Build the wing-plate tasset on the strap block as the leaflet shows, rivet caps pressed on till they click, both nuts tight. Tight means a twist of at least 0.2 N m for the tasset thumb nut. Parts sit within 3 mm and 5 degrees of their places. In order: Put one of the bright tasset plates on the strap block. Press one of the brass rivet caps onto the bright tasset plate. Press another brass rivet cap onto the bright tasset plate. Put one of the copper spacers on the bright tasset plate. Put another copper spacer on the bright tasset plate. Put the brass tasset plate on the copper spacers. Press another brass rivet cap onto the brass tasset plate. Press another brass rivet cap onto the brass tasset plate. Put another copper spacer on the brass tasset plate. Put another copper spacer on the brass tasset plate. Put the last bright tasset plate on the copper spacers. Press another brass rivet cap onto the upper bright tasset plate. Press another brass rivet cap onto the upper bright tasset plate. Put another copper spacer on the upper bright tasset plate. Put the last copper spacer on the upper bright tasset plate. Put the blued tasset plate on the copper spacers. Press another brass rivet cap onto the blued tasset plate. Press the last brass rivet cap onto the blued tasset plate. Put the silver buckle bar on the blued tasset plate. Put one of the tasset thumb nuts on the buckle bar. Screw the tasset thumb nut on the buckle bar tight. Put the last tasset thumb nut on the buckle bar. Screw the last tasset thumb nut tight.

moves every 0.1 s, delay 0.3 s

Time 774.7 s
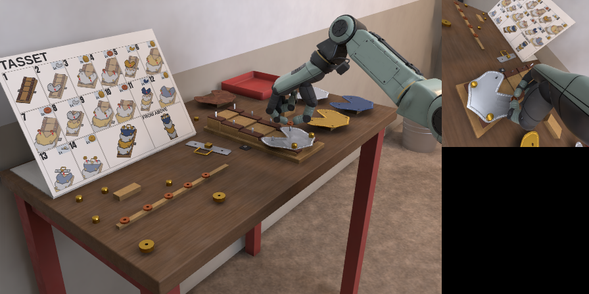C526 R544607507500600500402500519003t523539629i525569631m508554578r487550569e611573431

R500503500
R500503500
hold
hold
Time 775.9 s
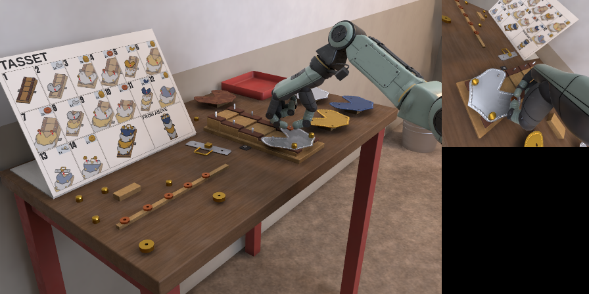C526 R544611506500600500402500519004t523539629i525569631m508554578r487550569e611573431

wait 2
Rt500502499i500498499
Rt500500499i500499500
Rt500499500i500501500
Rt500499500
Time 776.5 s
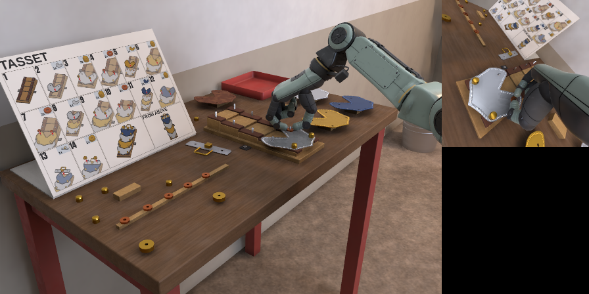C526 R544612506500600500402500519004t523539629i525569631m508554578r487550569e612573431

Rt500498500i500502500m500500501r500500501
Rt500496500i499507500m500499506r500499505
Rt500493501i499510500m500499508r500499507
Rt500495500i499508500m500499508r500499507
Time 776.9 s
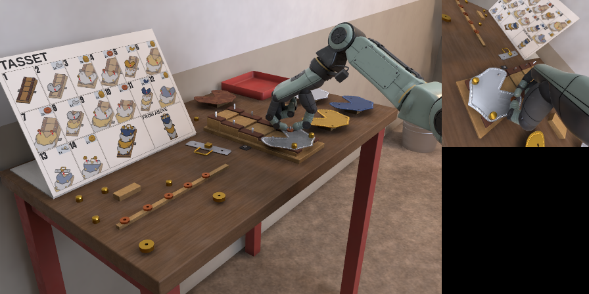C526 R544612506500600500402500519005t522538629i525569631m508554578r487550569e612573431

Rt500498500m500500506r500499505
Rt500501500r500499503
Rt500501500
R500499500r500500501
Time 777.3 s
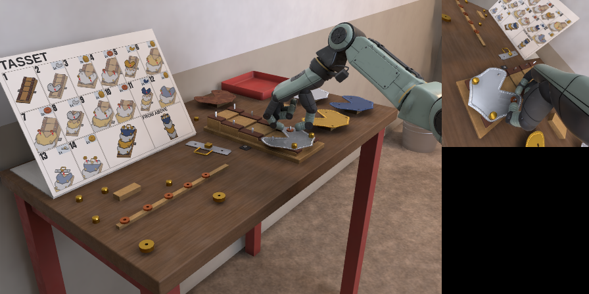C526 R544612506500600500402500519015t522532629i524578631m508552586r487549576e612573431

hold
R500499500
R500495499
R500490499m500500501
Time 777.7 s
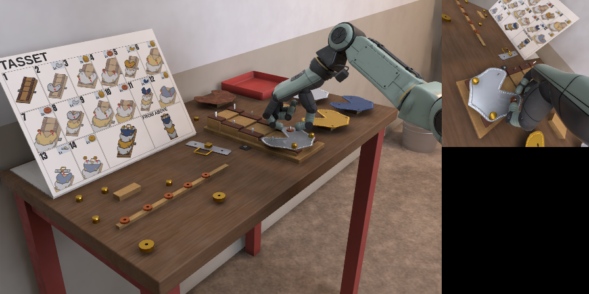C526 R544611506500600500402500519014t522533629i523579631m508552589r487548579e612573431

R494485495500501500500
R483482485
R474486475500502500500
R467495469500503500500
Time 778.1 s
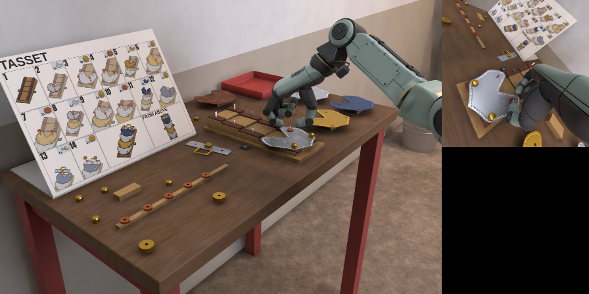C526 R543607505500600500402500520014t522533629i523579631m508552590r487548579e611573431

R464501467500504500500
R463503466500504500500
R463504466500504501500
R463504466500504501500
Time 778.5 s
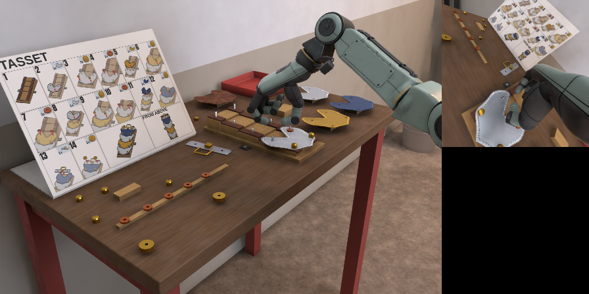C526 R532604495501600500403501523014t522533629i523579631m508552590r487548579e610574427

R464504466500503501500
R464503466500503501500
R464503467500504501500
R465504468500503501500
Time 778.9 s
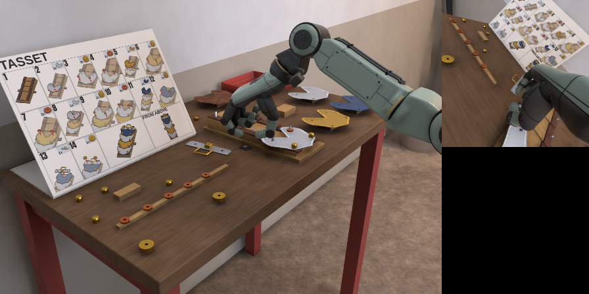C526 R515606480501600500404501529014t522533629i523579631m508552590r487548579e607574422

R469504471500502501500
R474503476499502501500
R481501482
R489501489500501500500
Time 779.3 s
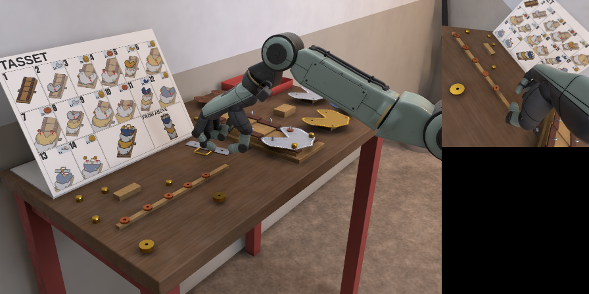C526 R499607465501600500406500534014t522533629i523579631m508552590r487548579e602574420

R494500494
R498500498
hold
hold
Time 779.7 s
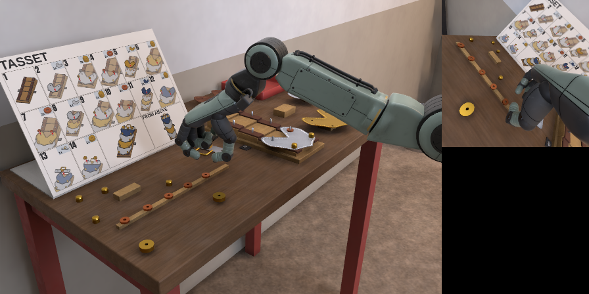C526 R492608458501600500407501536014t522533629i523579631m508552590r487548579e598573419

R499505498
R499511496500500501500
R499516496
R499518497t500502500i500498500
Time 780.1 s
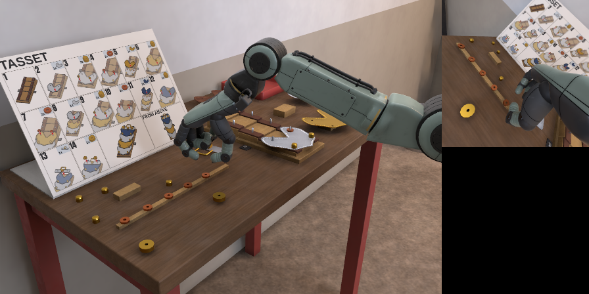C526 R492609458500600500407500536014t522533629i523579631m508552590r487548579e598573419

R500515498t500505500i500495500
R500510500i500495500
Ri501495500
Rt500502500i501495500
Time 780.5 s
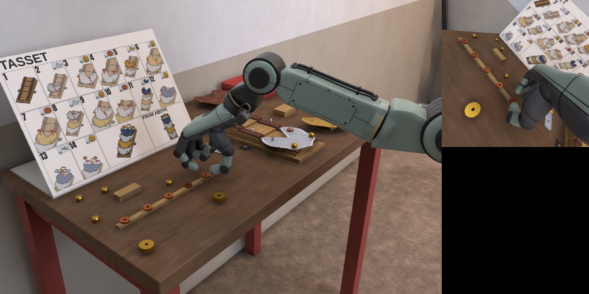C526 R491615456500600500407500536013t522534629i523578631m508552590r487548579e599573418

Ri501495500
Rt500502500i501495500
Rt500503500i500495500
Rt500500499i500499499
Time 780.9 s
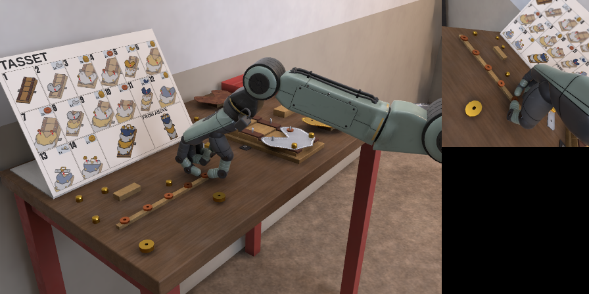C526 R491617457500600500407500536005t522538629i524572631m508552590r487548579e600574418

Rt500502498i500497498m500500498r500500499
Rt500503498m500499496r500500496
Rt501504498i501496498
Rm500500496r500500496
R501499500m500500496r500500497
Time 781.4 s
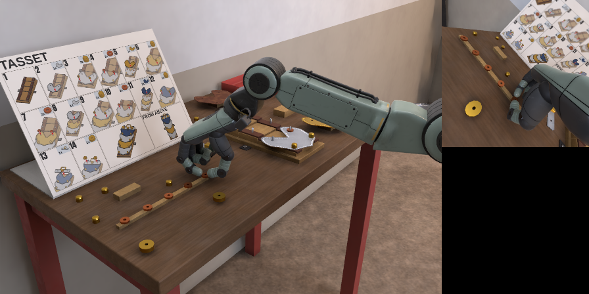C526 R491617457500600500407500536003t522538628i524569631m508552589r487549579e600574418

R502494501t500504499m500500496r500500497
R504487504500499500500m500500496r500501497
R515484514500498500500
R528485524500497500500m500501497r500501498
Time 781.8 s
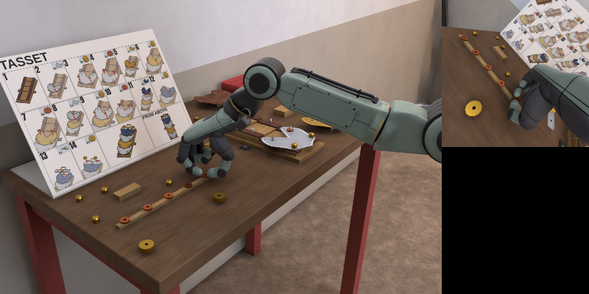C526 R491617457500600500407500536003t523538628i525569631m508552583r487549574e600574418

R536488531499496499500
R539491534499495499500m500501498r500501498
R539493535500494500500
R539494535500494500500
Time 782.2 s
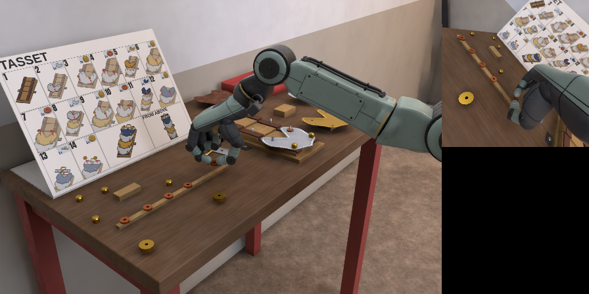C526 R498611462499600500406499533003t522539629i525569631m508552580r487550571e603574418

R539494534500495499500
R537494532500495499500
R532497528500496499500
R525500523500497499500
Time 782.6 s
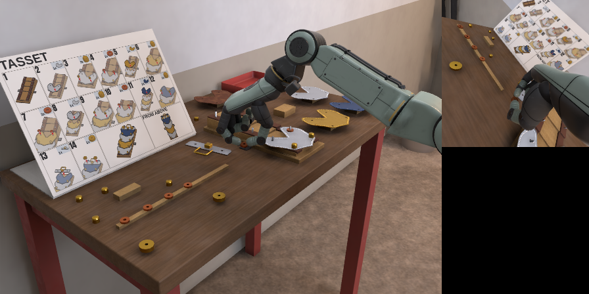C526 R515607477499600500403499525004t522538629i525569631m508553578r487551569e608575421

R515504514
R507506506
R502504502
hold
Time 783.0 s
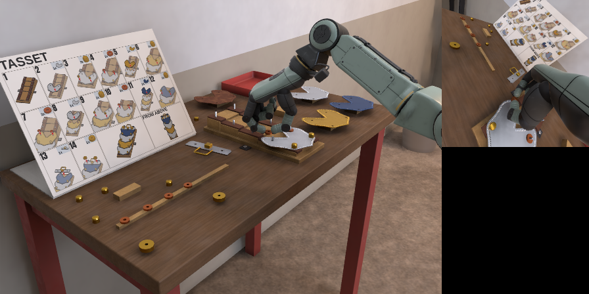C526 R529606490499600500402499519004t522538629i525569631m508553578r487551569e610575424

R500500500
hold
hold
R500502500
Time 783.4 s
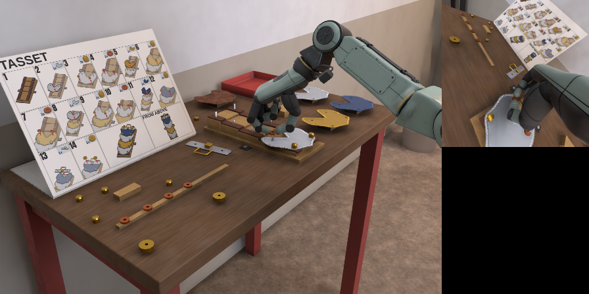C526 R531607491500600500402500519004t522538629i525569631m508553578r487551569e611575424

R500504499
R500504499
R500503500
R500503500
R500503500
